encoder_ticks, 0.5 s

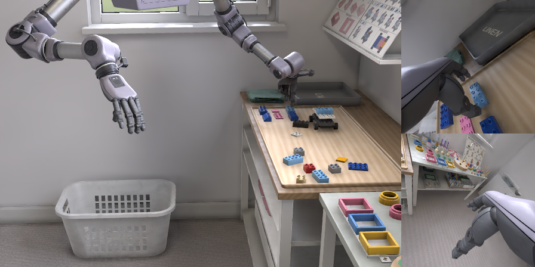R joints -24 51 126 27 -58 32, 397 -406 254, 0 0 -100, 100 0 0, 96, tips 15 -12 123, 26 105 124, 5 106 125, -16 106 122, -40 102 103. L joints -23 39 83 15 -89 140, 161 618 60, 0 0 -100, 75 -66 0, 75, tips 15 -2 124, 25 -92 126, 5 -91 125, -11 -40 66, -27 -37 59. Torso joints 735. Base. Camera 1596 -1207 732, -70 63 -34, 67 74 -1
1780,2625,3480,2350,1384,2414,96,15,-12,123,26,105,124,5,106,125,-16,106,122,-40,102,103,1788,2488,2990,2221,1034,3645,75,15,-2,124,25,-92,126,5,-91,125,-11,-40,66,-27,-37,59,735,0,0,2048

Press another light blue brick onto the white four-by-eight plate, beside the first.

1779,2626,3480,2350,1384,2414,96,15,-12,123,26,105,124,5,106,125,-16,106,122,-40,102,103,1807,2473,2959,2205,1047,3634,73,15,-2,124,25,-91,126,5,-91,125,-11,-40,66,-27,-37,59,735,0,0,2048
